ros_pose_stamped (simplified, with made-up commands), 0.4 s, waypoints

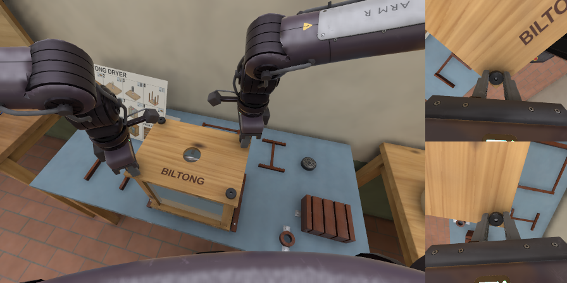R 446 -116 303, 0 0 -100, 100 -6 0, 25. L 378 182 303, 0 0 -100, -93 -36 0, 25. Base. Head -4 54. Camera 129 -5 740, 58 -4 -81, -7 -100 0
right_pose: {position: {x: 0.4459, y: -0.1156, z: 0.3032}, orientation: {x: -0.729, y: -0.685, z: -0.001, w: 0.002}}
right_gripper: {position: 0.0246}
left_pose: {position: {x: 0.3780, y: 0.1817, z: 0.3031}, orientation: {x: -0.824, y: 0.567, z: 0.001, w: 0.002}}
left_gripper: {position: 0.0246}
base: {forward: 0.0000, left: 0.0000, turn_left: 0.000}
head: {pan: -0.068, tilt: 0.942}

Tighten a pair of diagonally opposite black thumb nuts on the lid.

right_pose: {position: {x: 0.4452, y: -0.1156, z: 0.3035}, orientation: {x: -0.945, y: -0.328, z: -0.001, w: 0.002}}
right_gripper: {position: 0.0003}
left_pose: {position: {x: 0.3779, y: 0.1819, z: 0.3033}, orientation: {x: -0.520, y: 0.854, z: 0.003, w: -0.001}}
left_gripper: {position: 0.0000}
